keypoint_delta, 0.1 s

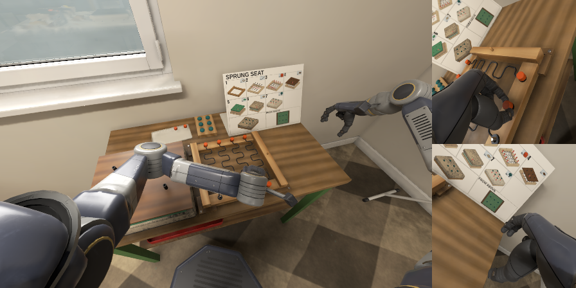R 467 439 463, 0 100 0, -25 0 97, 72, tips 15 3 125, 23 90 126, 6 91 126, -10 40 66, -21 39 60. L 143 567 262, 0 100 0, -39 0 -92, 6, tips 16 -32 124, 16 -60 126, 6 -45 63, -10 -43 56, -22 -42 51. Base. Head 11 50. Camera 611, 0 77 64, 100 0 0

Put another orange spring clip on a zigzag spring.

R500500500501500496499500504t500500500i500500500m500500500r500500499l500500500 L499501500498499495502499504t500502500i499497500m500500500r500500500l501500500
